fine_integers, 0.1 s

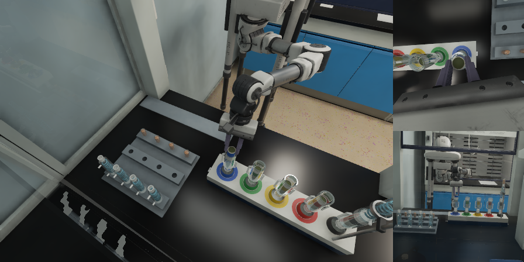R 830 176 267, 34 5 -94, 16 -99 0, 27. Base. Camera 1169 265 862, -47 -32 -82, -51 86 -4
82995,17583,26703,-30584,-2448,-5358,2729,0,0,0

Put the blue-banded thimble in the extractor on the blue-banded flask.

82994,17585,26203,-30594,-2435,-5367,2593,-21,7,0
